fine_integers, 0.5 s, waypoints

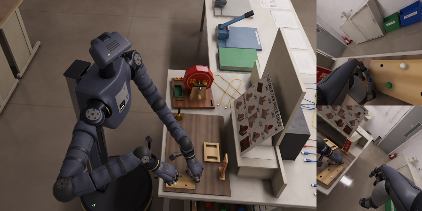R 449 -293 324, 0 0 -100, 97 25 0, 46, tips 15 5 125, 15 88 125, 6 44 74, -10 40 66, -21 39 59. L 539 -63 13, 0 0 -100, -82 58 0, 13, tips 18 -27 107, 17 -67 107, 6 -44 74, -10 -41 66, -21 -39 59. Base. Camera 620 -974 1535, -21 66 -73, 95 32 2
44912,-29287,32355,-19168,-24836,37,4582,1526,528,12471,1536,8839,12544,602,4382,7426,-994,4035,6596,-2127,3887,5936,53880,-6327,1287,-14424,27869,-30,1263,1774,-2742,10657,1739,-6658,10748,649,-4353,7424,-1014,-4053,6606,-2119,-3887,5935,0,0,0

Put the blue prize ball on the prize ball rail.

44908,-29267,32361,-19167,-24834,40,4619,1523,472,12470,1540,8842,12543,603,4383,7435,-997,4040,6612,-2113,3947,5872,53881,-6339,1283,-14426,27871,-29,331,1774,-3242,10657,1832,-5725,10852,569,-4346,7423,-1021,-4059,6523,-2083,-3881,5943,3,6,-4
